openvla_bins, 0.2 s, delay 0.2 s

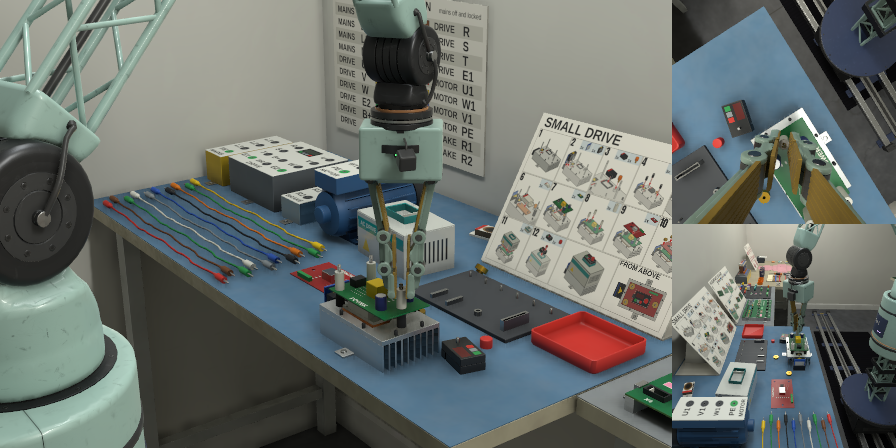R 98 86 1538, 2 96 27, -99 -2 11, 13. Base. Camera 734, -3 -94 -34

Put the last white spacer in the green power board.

128 128 128 128 128 128 12 128 128 128
